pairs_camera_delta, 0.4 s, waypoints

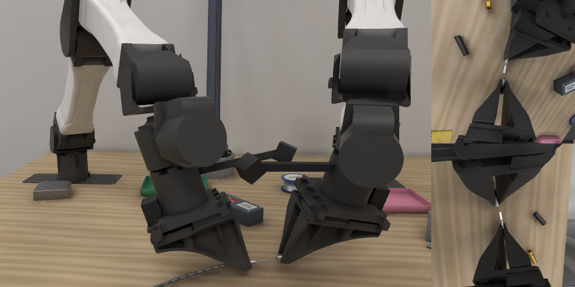R 35 144 515, 32 94 14, 12 11 -99, 4. L 88 136 521, -24 91 35, -15 -39 91, 9. Camera 1119, 0 -98 -21

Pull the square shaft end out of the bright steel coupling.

R: position x=-15 y=+7 z=-6 rotation rx=-0.3 ry=+1.3 rz=+2.0 grip=-1 | L: position x=+3 y=+1 z=+2 rotation rx=+0.3 ry=+0.1 rz=-0.8 grip=-4
